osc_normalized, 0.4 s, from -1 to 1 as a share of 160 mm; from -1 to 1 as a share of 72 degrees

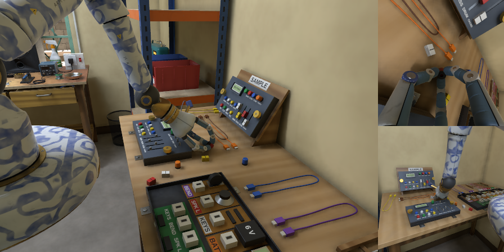R 562 179 25, 73 -19 -66, 9 -92 37, 11, tips 0 -12 146, 13 7 147, -11 7 146. Base. Camera 270 -465 426, 30 85 -43, 95 -32 1

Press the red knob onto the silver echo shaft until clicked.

[0.050, -0.120, 0.081, -0.005, -0.016, 0.040, 1.00, 0.000, 0.000, 0.000, 0.000, 0.000, 0.000, 0.000, 0.000, 0.000, 0.000, 0.000, 0.000]
